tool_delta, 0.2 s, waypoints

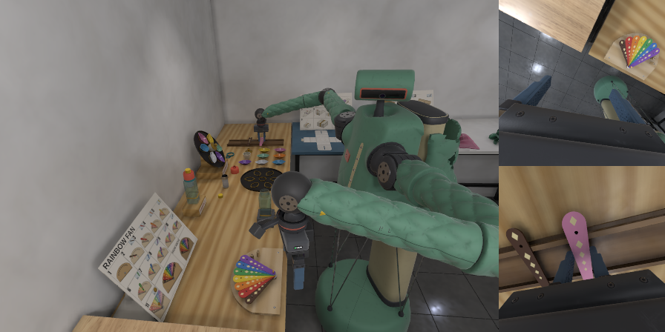R 33 907 2105, 0 100 0, 99 0 -14, 30. L 66 551 509, 0 100 0, -9 0 100, 110. Base. Camera 934, -3 47 88, 100 7 0

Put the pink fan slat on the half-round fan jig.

R500500492500500500497 L500500500500500500500 B500500500
